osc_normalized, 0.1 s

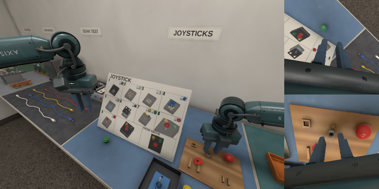R 395 -278 48, -1 0 -100, -17 -98 0, 28. L 442 203 225, 0 1 -100, 9 100 1, 21. Base. Camera 119 0 472, 86 0 -51, 0 -100 0

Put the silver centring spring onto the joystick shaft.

[-0.001, 0.003, -0.042, 0.000, 0.000, -0.013, 0.49, 0.000, 0.000, 0.000, 0.000, 0.000, 0.000, 0.63, 0.000, 0.000, 0.000]
